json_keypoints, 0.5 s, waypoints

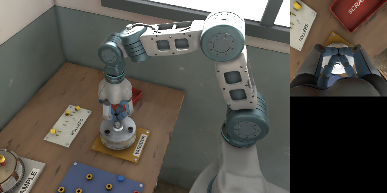R 503 -48 87, 0 0 -100, -100 -6 0, 13, tips 0 -16 156, 16 0 157, 0 16 156, -16 0 157. Camera 130 449 764, 34 -64 -69, -86 -52 5
{"arm": {"points": [503.3, -48.0, 207.4, 519.2, -47.3, 87.3, 486.5, -49.2, 87.4], "thumb": [0.0, -15.9, 156.1], "index": [15.5, 0.0, 156.7], "middle": [0.0, 15.9, 156.4], "ring": [-16.2, 0.0, 156.7]}}

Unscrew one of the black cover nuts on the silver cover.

{"arm": {"points": [502.8, -48.3, 213.3, 521.4, -55.5, 93.4, 484.9, -41.1, 93.3], "thumb": [0.0, -19.2, 156.1], "index": [18.8, 0.0, 156.9], "middle": [0.0, 19.2, 156.6], "ring": [-19.6, 0.0, 156.8]}}
